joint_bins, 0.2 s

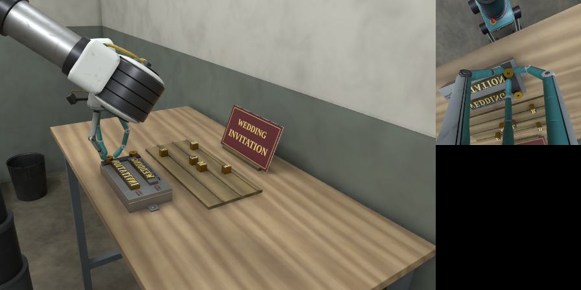R joints 53 33 -92 131 52 -93 58, 341 -24 68, 0 0 -100, 79 62 0, 26, tips 0 -19 198, 17 9 199, -17 10 199. Torso joints 535. Base. Camera 78 -1002 529, 51 76 -40, 84 -54 3

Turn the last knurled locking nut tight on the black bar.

128 128 128 128 128 128 128 42 128 126 129 129 129 129 127 129 129 128 128 128 128
